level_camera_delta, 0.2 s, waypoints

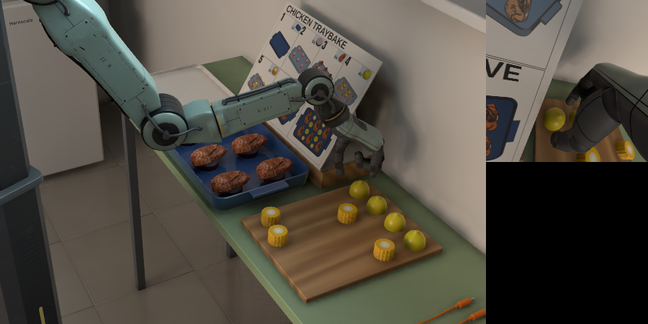R 298 969 1397, -1 100 0, 100 1 -4, 37, tips 19 17 149, 20 94 150, 8 52 90, -13 49 80. Base. Camera 1900, 1 56 83, 100 -2 0

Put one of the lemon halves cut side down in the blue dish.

R507500500500498499499t500500500i500500500m500500500r500500501 B500500500
